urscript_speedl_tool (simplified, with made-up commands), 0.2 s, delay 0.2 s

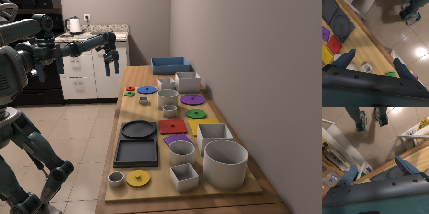R -460 304 989, 0 100 0, 29 0 96, 110. L -284 412 1372, 8 91 -42, -58 38 72, 110. Base. Camera 625, 0 42 91, 100 0 0

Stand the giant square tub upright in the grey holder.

right: speedl(in_tool([0.000, 0.000, 0.000, 0.00, 0.00, 0.00]), a=5)
right: rq_move(0)
left: speedl(in_tool([0.000, -0.053, 0.045, -0.19, 0.02, -0.55]), a=5)
left: rq_move(0)
set_base([0.000, 0.000, 0.00])
